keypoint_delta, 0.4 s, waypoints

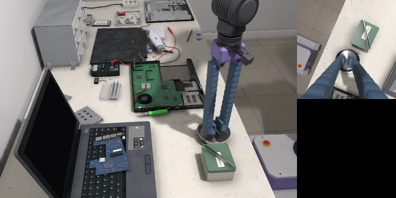R 209 695 728, 0 100 0, -93 1 -36, 14. Camera 748, -1 62 78, 100 2 0

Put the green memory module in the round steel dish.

R510479504500500500500500500
